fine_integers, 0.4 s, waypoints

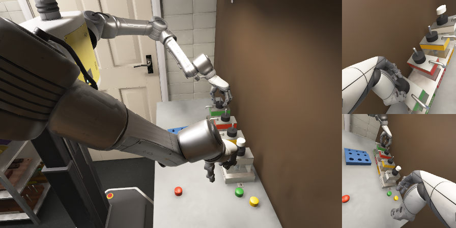R 552 -340 1100, 0 0 -100, 71 71 0, 52, tips 13 16 134, 26 85 135, 7 85 135, -11 44 71. L 681 189 1003, 0 1 -100, -89 45 0, 35, tips 14 -25 133, 26 -76 135, 7 -77 135, -11 -46 61. Base. Camera 431 -769 1615, -1 82 -57, 100 -3 -7
55204,-34010,109998,12045,28984,-2,5210,1299,1640,13379,2601,8471,13533,704,8468,13544,-1096,4368,7093,68108,18856,100257,-16395,26761,100,3531,1435,-2454,13349,2573,-7559,13517,659,-7652,13523,-1082,-4571,6072,0,0,0

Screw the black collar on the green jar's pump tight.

55234,-34012,109985,12138,29035,-15,5244,1300,1664,13386,2601,8456,13531,640,8503,13540,-1074,4376,7079,68302,18943,100155,-10340,29722,98,3626,1427,-2313,13363,2574,-7661,13515,655,-7742,13507,-1080,-4561,6060,-61,4,-3
